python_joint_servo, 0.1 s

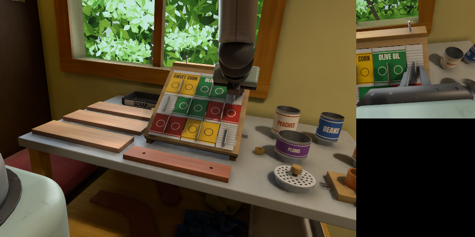R joints 41 45 21 106 -34 -22 5, 681 -211 166, 83 0 -56, 0 -100 0, 20. Torso joints 575. Base. Camera -46 -257 326, 90 27 -34, 31 -95 6
arm.servo_j([0.717, 0.777, 0.365, 1.856, -0.592, -0.379, 0.081])
arm.gripper.move(0.020)
torso.move(0.575)
base.move(0.000, 0.000, 0.000)

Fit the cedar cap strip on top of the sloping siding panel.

arm.servo_j([0.743, 0.735, 0.387, 1.898, -0.596, -0.364, 0.106])
